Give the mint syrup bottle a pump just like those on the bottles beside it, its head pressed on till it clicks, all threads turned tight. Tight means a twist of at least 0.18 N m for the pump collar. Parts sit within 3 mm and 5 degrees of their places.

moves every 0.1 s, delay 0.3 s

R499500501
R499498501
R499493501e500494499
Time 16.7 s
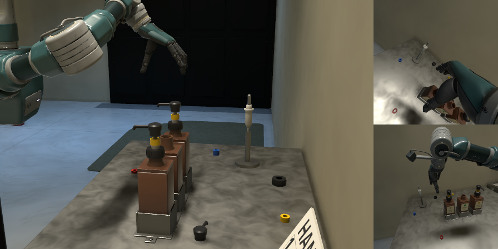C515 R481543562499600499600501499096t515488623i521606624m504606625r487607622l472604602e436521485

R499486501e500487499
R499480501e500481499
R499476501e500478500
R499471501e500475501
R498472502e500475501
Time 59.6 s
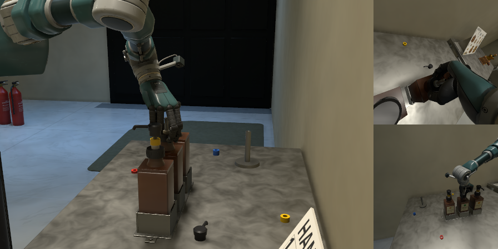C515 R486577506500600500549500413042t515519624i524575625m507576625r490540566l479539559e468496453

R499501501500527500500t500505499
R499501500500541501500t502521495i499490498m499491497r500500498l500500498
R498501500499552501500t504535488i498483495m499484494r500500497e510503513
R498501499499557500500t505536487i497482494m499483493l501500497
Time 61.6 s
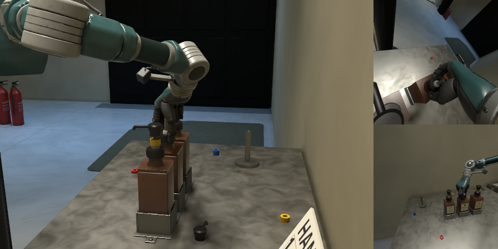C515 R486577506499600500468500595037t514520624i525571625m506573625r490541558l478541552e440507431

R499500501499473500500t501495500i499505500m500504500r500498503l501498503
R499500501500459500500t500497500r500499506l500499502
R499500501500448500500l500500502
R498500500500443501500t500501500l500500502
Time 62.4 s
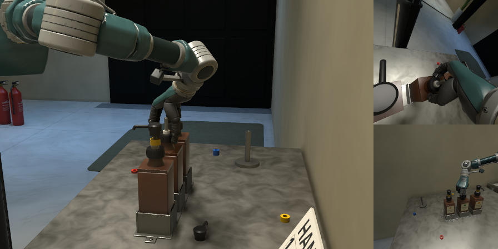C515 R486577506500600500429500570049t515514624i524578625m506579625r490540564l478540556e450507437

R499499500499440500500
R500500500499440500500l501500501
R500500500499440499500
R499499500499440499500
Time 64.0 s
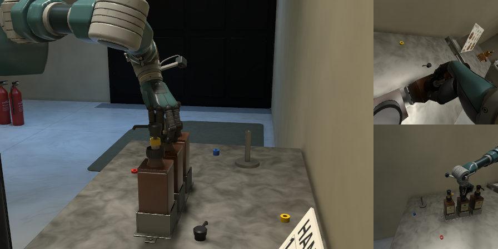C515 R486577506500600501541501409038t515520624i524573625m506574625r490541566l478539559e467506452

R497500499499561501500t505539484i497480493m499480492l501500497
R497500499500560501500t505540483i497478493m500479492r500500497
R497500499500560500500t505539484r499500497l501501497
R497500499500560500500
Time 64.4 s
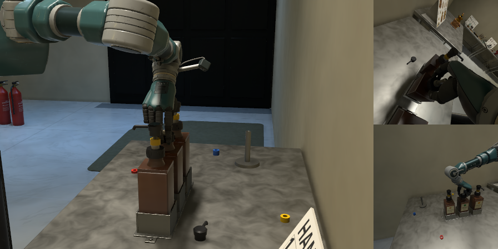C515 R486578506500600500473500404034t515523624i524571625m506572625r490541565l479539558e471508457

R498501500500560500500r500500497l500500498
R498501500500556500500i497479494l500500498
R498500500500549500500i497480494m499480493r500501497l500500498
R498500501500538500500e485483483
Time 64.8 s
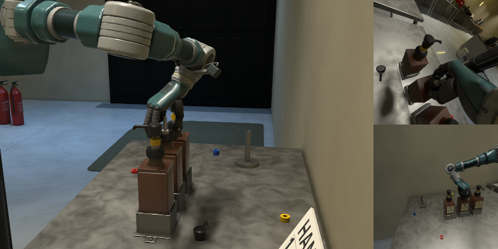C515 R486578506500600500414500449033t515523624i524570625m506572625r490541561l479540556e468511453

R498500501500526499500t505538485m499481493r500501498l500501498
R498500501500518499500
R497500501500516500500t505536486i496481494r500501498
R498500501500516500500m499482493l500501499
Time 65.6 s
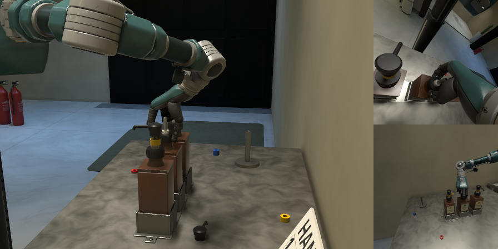C515 R486578506500600500414500551033t515523624i524570625m506571625r490542556l478541551e456507441

R499500501501516500500
R499500501501516500500
R498500501500516500500
R498499501500515499500
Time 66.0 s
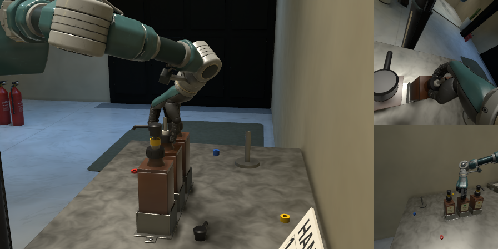C515 R486578506500600500427500569033t516523624i524570625m505571625r490543556l478542551e451507438

R498499501500515499500t503537486
R499500501500516500500
R499499501500516500500
R499499501500516500500
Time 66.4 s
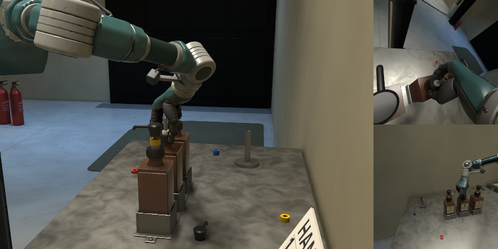C515 R486578506500600500445500583033t516523624i524570625m505571625r490543556l478542551e446507434

R498499501500516499500
R499499501500516499500
R499499501500515499500t503536486e485503493
R499499501501515500500
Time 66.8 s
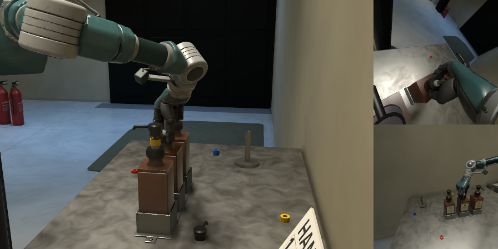C515 R486578506500600500465500594033t516523624i524570625m505571625r490543556l478542551e441507432

R499499501501516500500
R500499502500513500500
Re493502497
R500499501500502499500
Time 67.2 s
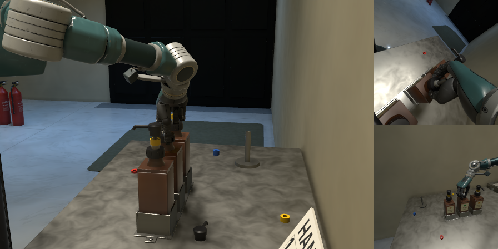C515 R486578506500600500487500599033t514523624i524570625m505571625r490543556l478542551e435508429

hold
R499499501
R499499501500502500500t508536486
R499499501500506500500
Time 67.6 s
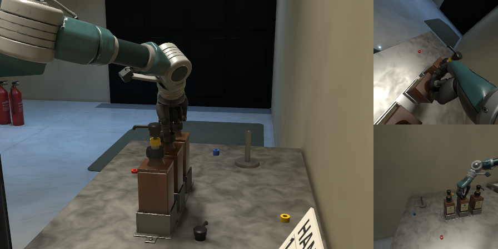C515 R486578506500600500498500600033t512523624i524570625m505572625r490543556l478542551e432508428

R499499501500510500500
R499499501500511500500
R499499501500511500500
R500498501500511499500t510537486
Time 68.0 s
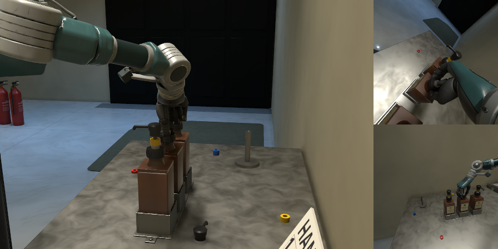C515 R486578506500600500500500600033t512523624i524570625m505572625r490543556l478542551e432508428

R500498501500508499500
hold
R500499501500502500500
Rt513536487
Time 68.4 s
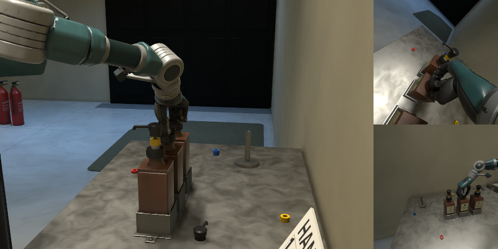C515 R486578506500600500516500599033t511523624i525569625m506572625r490543556l478542551e429508427

hold
R500499501500499500500t507519496i498491498m500490497
R500499501500496500500t499500500i500499500m500499500
R499499501500496500500t499499500i500501500m500501500
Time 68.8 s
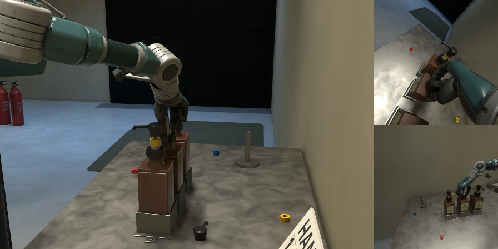C515 R486578506500600500519500598033t511523624i525569625m506572625r490543556l478542551e428508427

R499499501t499499500i500502500m500502500
Rt500500499i500503500m500503500
Rt500499499i500503500m500503500
Rt502496500i500505500m500504500r500499504l500499503
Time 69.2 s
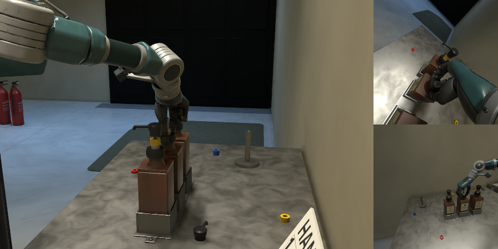C515 R486578506500600501514500599037t511519624i525570625m506573625r490543556l478542551e429508427

R499496501t503494500i499506500m500505500
R499490501t503496500i499504500m500503500r501497505l501497504
R499479500t502499500m500501500r500499505l501499503
R498466500r500500504l500500503
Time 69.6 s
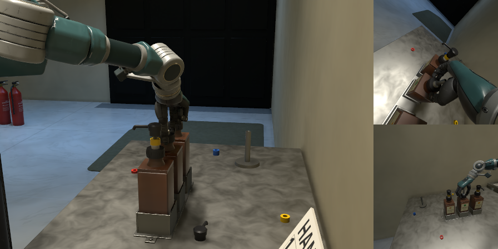C515 R486578506500600501515499599044t512517624i525575625m506577625r490542557l478541552e429508427

R504458499r500501504l500500503
R514455496499500500500t501501500r500500502
R529466492499503500500t501505500i500496500m500495500r500499503l501499503
R543485488499508500500
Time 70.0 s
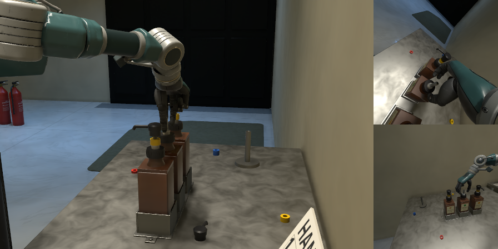C515 R486567506500600501515499599049t514515624i524578625m506579625r490541563l478540556e427508426

R551504485500512500500t501505500i500496500m500495500
R552516485500515500500t500504500i500496500m500496500
R549524485500517499500
R547529487499518499500t500499500i500501500m500499500
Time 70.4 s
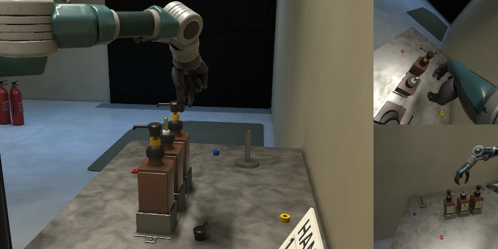C515 R500556502500600500522500598041t515519624i524574625m506574625r490540566l479539560e432507428

R545533487499518499500t500506499i499497500m500496499r500500499l500500499
R543537489500518499500t500500501i500499500m500499500l501500500
R541540489500518499500t500504500i500498500m500498500l500500499e525503515
R539541489499519499500t501511498i500494499m500495499r500500497l500501498e527503517
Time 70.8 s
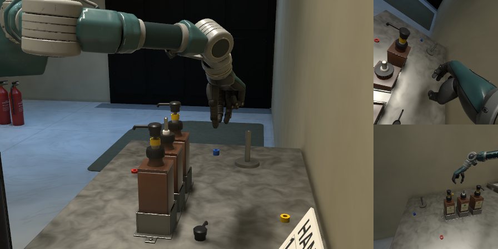C515 R519564496499600500542500591035t515521624i524572625m506571625r490540566l479539560e441507432

R538542490499519498500t500500501i500501500m500501500r500500501l500500501
R535545491499518498500t500497500r500500501l500500501
R532547492499518499500t499493501
R530549492499518499500t500497500
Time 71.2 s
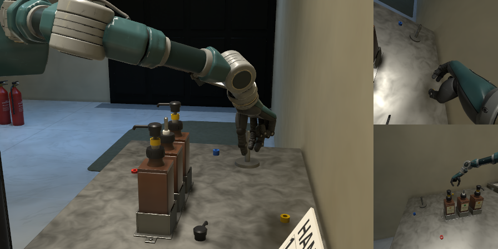C515 R539582490499600500566501575024t515528623i524568625m506567625r490540564l479539558e452509438

R526546493500516499500
R518540495500514499500
R511530497499511499500
R505521498499507499500
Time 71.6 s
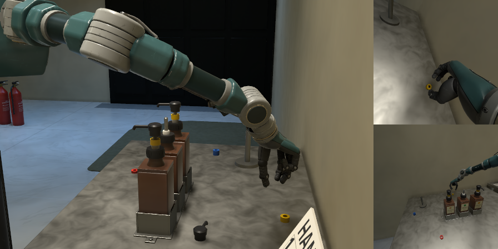C515 R553601487499600500583501556033t515523624i524571625m506571625r490540566l478539560e463514448

R501513500499504499500
R499508500
R499504501
R498501501500501500500
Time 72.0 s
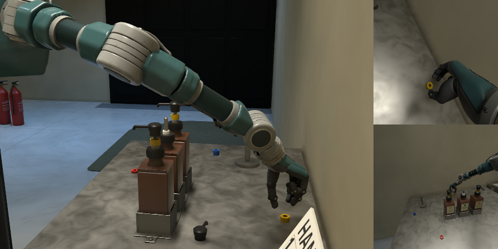C515 R559613485500600500590500544033t515523624i524571625m506571625r490540566l478539560e469521456

hold
R498498501
hold
hold
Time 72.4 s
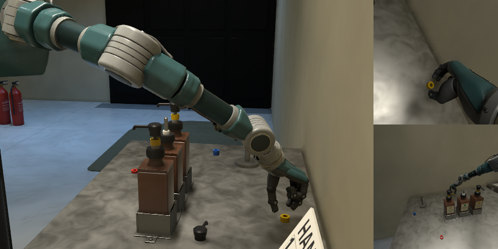C515 R559615485500600500591500543033t515523624i524571625m506571625r490540566l478539560e469523457

hold
hold
R498498501
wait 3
R499501501
R500505501
R501511502
R502514501t500503500i500498500m500498500
R500513501t500509500i500493500m500492500
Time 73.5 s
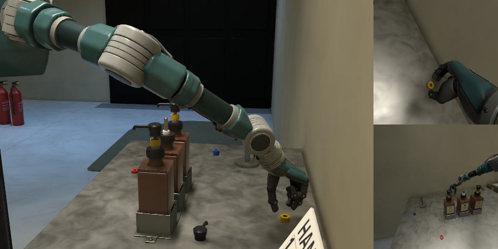C515 R559615485500600500591500543033t515523624i524571625m506571625r490540566l478539560e469523457

R499508501t500511500i500489500m500489500
R499503501t500504499i500499500m500499500r500500499
Rt500501500i500499500m500499500r500501500
Rt500502500i500499500m500499500
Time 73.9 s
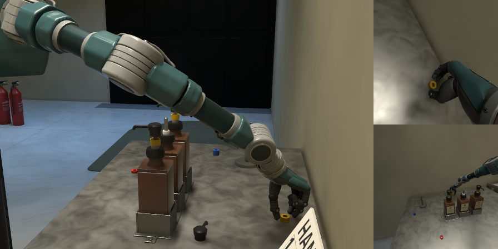C515 R560620485500600500590500543028t515525624i524569625m506568625r490540566l478539560e470528460

Rt500506499i499495499m500495499r500500499l501500499
Rt501510497i499494499m500494498r500500497l501500497
Rt501511497i499494499m500494498
R498497501r500500497
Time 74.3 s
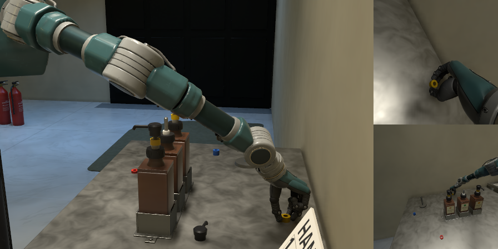C515 R560622485500600500590500543019t515530624i524565625m506564625r490541566l478539560e471529461

R497492501i499494498r500500497l501500497
R496485502
R492473503r500500497
R486463504500498499500r500500497l500500498
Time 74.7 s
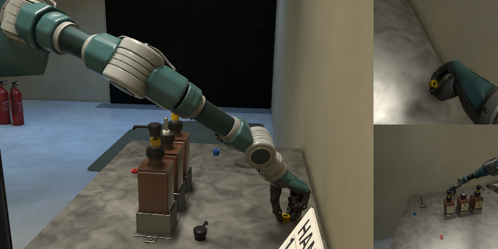C515 R560622485500600500590500543016t515532624i524563626m506562625r490540563l479539557e471529461

R479454505500492499500
R473451506500486500500
R470450507500483501500i500495499r500501498l500501498
R468451507500482501500
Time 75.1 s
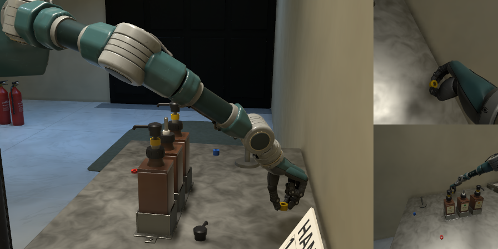C515 R558612486501600500590500543015t515532624i523562625m506562625r490540560l479539554e469520455

R467451508500481501500
R465453509500481501500r499501499l500501499
R463455510500481501500
R462456510500481501500
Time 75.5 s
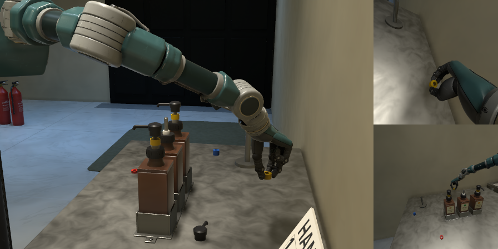C515 R548595488501600500581500559015t515532624i524562625m506562625r490541558l479540552e458511443

R461458510500482501500r500502499l500501500
R459460511499482501500
R457462512499481501500
R455464512500481501500
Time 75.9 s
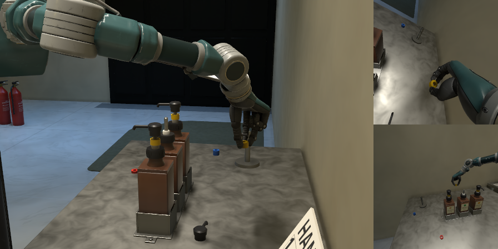C515 R532574492501600499560500580015t515532624i524562625m506562625r490542556l478541551e447508435

R453468513500481502500
R452472514500481502500
R450479516500482501500
R450487517500483501500
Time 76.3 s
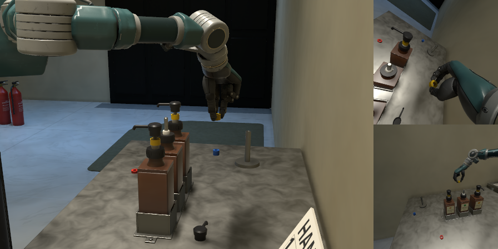C515 R514559497501600499537501593015t515532624i524562625m506562625r490543556l478542551e438507430

R457498515500484501500
R468508512500487501500
R480513508500491501500
R489512504500494501500
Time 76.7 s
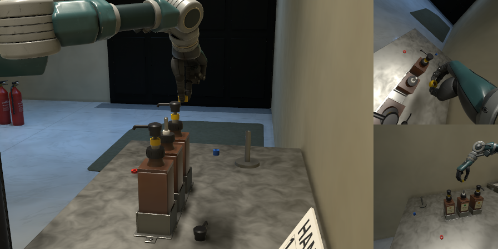C515 R494550503501600498512502599015t515532624i524562625m506562625r490543556l478542551e431507428

R495508502500497501500
R498505501500498501500
hold
R499501501
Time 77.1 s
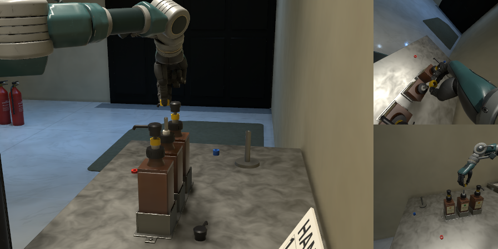C515 R485554506500600498498502600015t515532624i524562625m506562625r490543556l478542551e429508427

hold
hold
hold
hold
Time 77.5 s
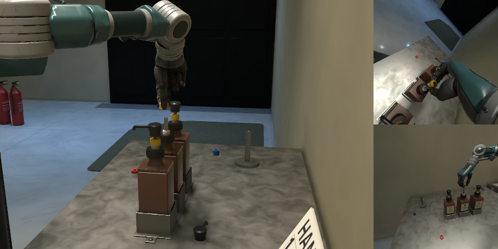C515 R485556506499600498497502600015t515532624i524562625m506562625r490543556l478542551e430508427

hold
R499500500
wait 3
R500504500501500500500
R502508499
R502510499502500501500
R501509500
R499508500
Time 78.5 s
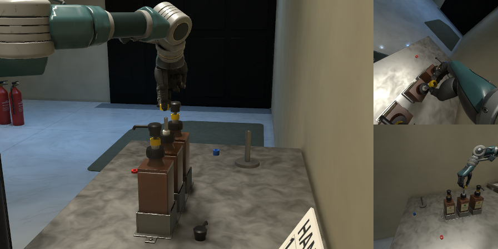C515 R485557506499600499497501600015t515532624i524562625m506562625r490543556l478542551e430508427

R498507500
R498507501
R499509501
R499512501
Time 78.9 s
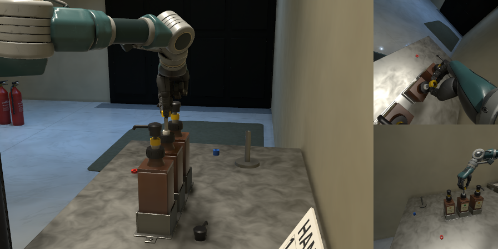C515 R486561506498600500497500600015t515532624i524562625m506562625r490543556l478542551e430508427

R499514501
R498513501
R498511500t501508498i499496499m500496499
R498507500t500503500i500499500m500499500
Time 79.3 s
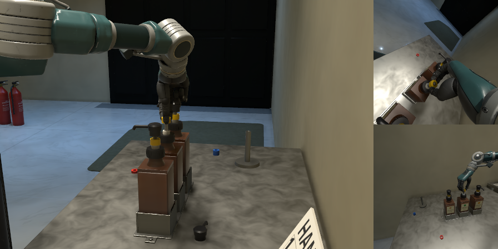C515 R486566506498600500497500600015t515532624i524562625m506562625r490543556l478542551e431508428

Rt500499500i500501500m500501500
Rt500499500i500501500
R499499501t500498500i500502500m500502500
Rt500498500i500503500m500502500
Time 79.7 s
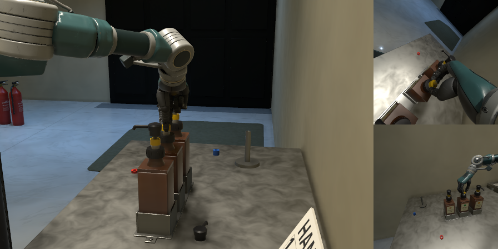C515 R486570506498600500497500600017t515531625i524563626m506563626r490543556l478542551e431508428

Rt500496500i500504500m500504500
Rr500499502l500499501
Rr500496504l500500503
Rm500501500r500499505l500499504
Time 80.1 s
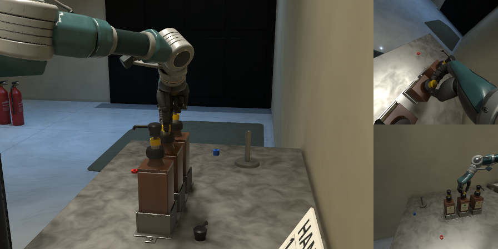C515 R486570506498600500497500600021t515529625i524565626m506565626r490543556l478542551e431508428

R498494501t500494500i499506500m500506500r500499503l501497504
R499486501t500492500i499507500m500508500r500501505l501498505
R500474499500499500500
R503467495500496500500
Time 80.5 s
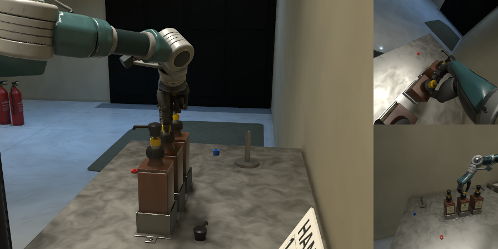C515 R486570506498600500497500600027t515526624i524568626m506568626r490541560l478541554e431508428

R513473482500492500500r500500502l500500502
R524487468499487500500
R529506459499485500500r500499501
R527520459500485501500r500499501
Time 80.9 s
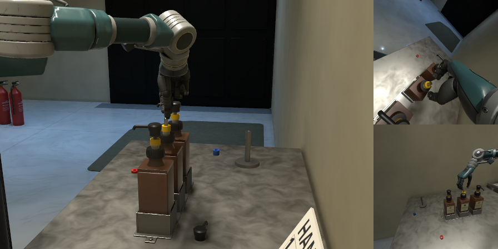C515 R487559504499600501493499600042t515519624i523575626m506575626r490541564l479539558e431507428

R523530461500485501500
R520535464499484500500
R516540466499484499500
R512544469499485499500
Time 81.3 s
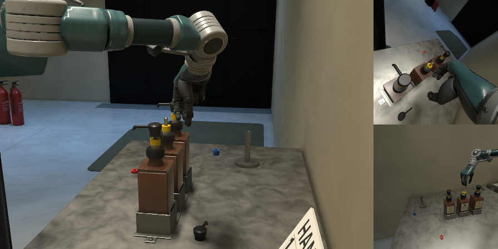C515 R499562488499600501473499596042t515518624i523575626m506576626r490540566l478539560e436507429

R508547472500485500500e524505513
R504549476500484500500
R501549481500484499500
R496550486500485499500
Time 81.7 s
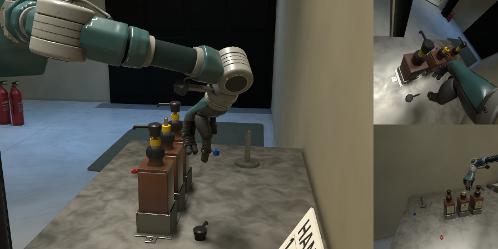C515 R506580473499600500452499588042t515518624i523575626m506576626r490540566l478539560e445509434

R495543491500488499500
R495534495499491500500
R496523498499493500500
R497515500500495499500
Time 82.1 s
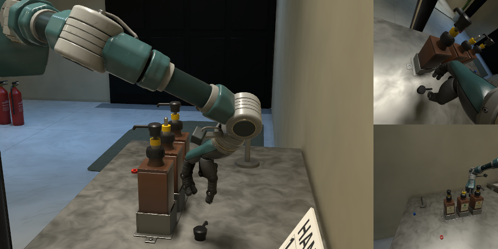C515 R507601466500600501434499576042t515518624i523575626m506576626r490540566l478539560e454513440

R498509500
R498505501500499500500
hold
hold
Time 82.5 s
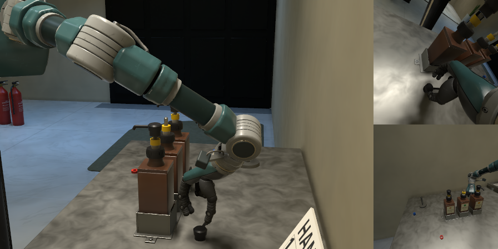C515 R506610465500600500428500569042t515518624i523575626m506576626r490540566l478539560e458518444

hold
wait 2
R500502501500498500500
R501506501500496500500
R502512502499493500500
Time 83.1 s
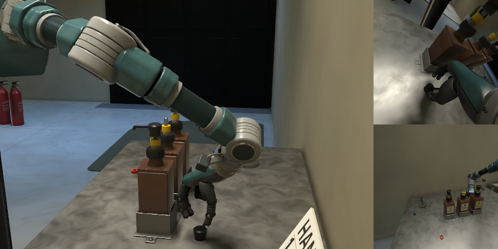C515 R506611465500600500428500569042t515518624i523575626m506576626r490540566l478539560e459519445

R503517502499493500500t500503500i500496500m500497500
R501518501500495500500t500509500i500491500m500491500
R500515500t500507500i500494500m500493500
R498508500t501512498i500494499m500494498r500500499l501500499
